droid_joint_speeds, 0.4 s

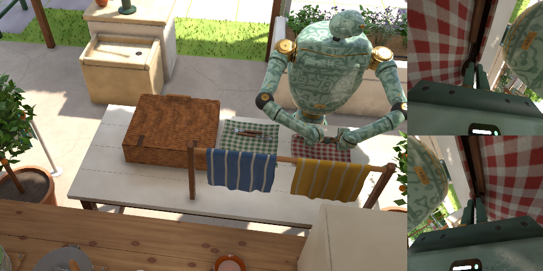R joints 77 20 -87 81 -116 129 108, 372 -80 37, -68 1 -73, 73 1 -68, 7. L joints 82 20 -95 80 157 -121 13, 375 80 36, -68 -1 -73, -73 0 68, 7. Torso joints 311. Base. Camera 1772 -420 1474, -68 -10 -73, -14 99 0

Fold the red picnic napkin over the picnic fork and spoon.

[0.01, -0.04, -0.04, -0.12, 0.03, 0.05, -0.09, 0.94, 0.00, -0.05, -0.04, -0.12, 0.11, -0.08, -0.02, 0.94, 0.000, 0.000, 0.000, 0.000]
